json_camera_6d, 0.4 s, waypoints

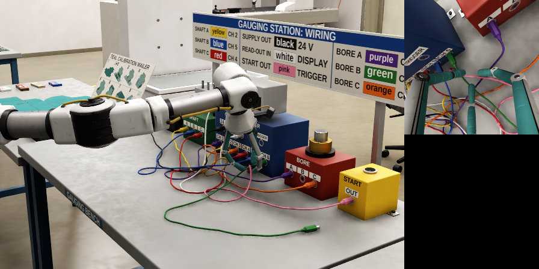R 134 88 1620, 21 76 61, -44 63 -64, 29, tips 0 -21 200, 18 10 199, -18 10 200. Base. Camera 1447, -1 -96 -28
{"arm": {"position": [0.134, 0.088, 1.620], "rotation": [0.873, 0.137, -0.469, -0.441, 0.632, -0.637], "gripper": 0.029, "thumb": [0.000, -0.021, 0.200], "index": [0.018, 0.010, 0.199], "middle": [-0.018, 0.010, 0.200]}, "base": [0.000, 0.000, 0.000]}

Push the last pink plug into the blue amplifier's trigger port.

{"arm": {"position": [0.135, 0.095, 1.623], "rotation": [0.872, 0.136, -0.469, -0.442, 0.632, -0.637], "gripper": 0.029, "thumb": [0.000, -0.021, 0.199], "index": [0.018, 0.010, 0.199], "middle": [-0.018, 0.010, 0.200]}, "base": [0.000, 0.000, 0.000]}
